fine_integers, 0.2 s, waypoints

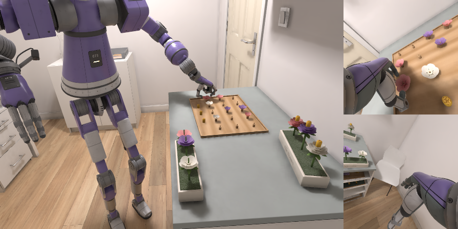R 379 -302 273, 0 0 -100, 100 0 0, 96, tips 15 -12 123, 21 106 124, 4 106 125, -13 107 122. L 185 539 27, 0 0 -100, -42 -91 0, 29, tips 16 -17 107, 16 -77 107, 6 -44 74, -10 -40 66. Base. Camera 994 -301 542, -72 52 -47, 61 79 -6
37928,-30197,27274,-22217,-22207,4,9600,1493,-1203,12307,2111,10564,12424,395,10632,12533,-1255,10668,12163,18501,53937,2666,30664,-6679,-8,2850,1618,-1698,10654,1606,-7737,10745,643,-4359,7430,-960,-4016,6581,0,0,0

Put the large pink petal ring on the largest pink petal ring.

37924,-30199,27286,-22219,-22206,-5,9600,1492,-1200,12307,2112,10562,12425,393,10631,12533,-1256,10666,12164,18503,53938,2366,30666,-6685,11,2826,1625,-1665,10638,1563,-7702,10744,568,-4368,7372,-961,-4070,6555,0,-2,1
